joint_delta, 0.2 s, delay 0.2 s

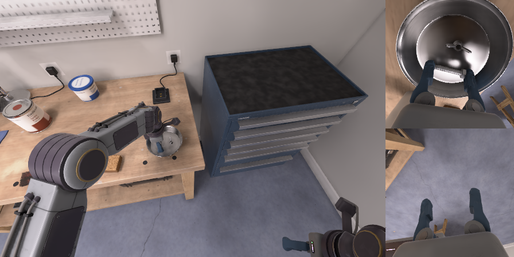R joints 165 44 46 133 69 -46 -12, 271 -229 179, 0 0 -100, 0 -100 0, 72. L joints 121 5 7 70 13 -51 -74, 506 239 29, 0 -1 -100, -89 -45 1, 56. Torso joints 456. Base. Camera 229 19 608, 54 15 -83, 26 -96 0

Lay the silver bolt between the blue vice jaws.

L534499500506509472510490
